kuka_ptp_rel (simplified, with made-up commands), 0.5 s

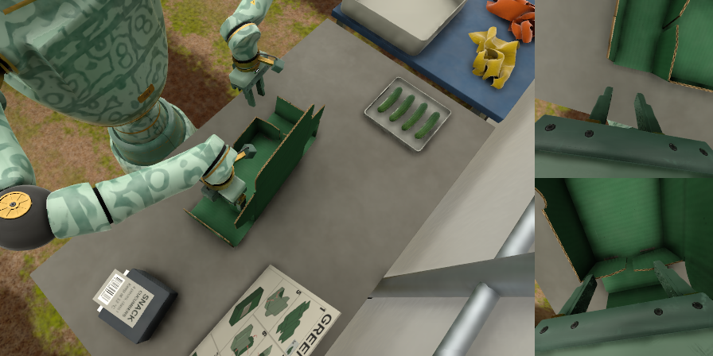R joints 98 26 -107 93 114 -87 6, 494 -113 88, -2 0 -100, 100 -5 -2, 92. L joints 95 47 -111 129 86 -85 112, 395 177 76, 19 -2 -98, -4 -100 1, 36. Torso joints 298. Base. Camera 709 -260 813, -19 31 -93, 84 54 1

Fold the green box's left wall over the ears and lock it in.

R: PTP_REL {A1 -0.02, A2 0.01, A3 0.01, A4 -0.03, A5 0.00, A6 0.01, A7 -0.05}
R: GRIP(92.1)
L: PTP_REL {A1 -0.49, A2 5.58, A3 1.97, A4 -18.93, A5 14.20, A6 4.00, A7 -29.44}
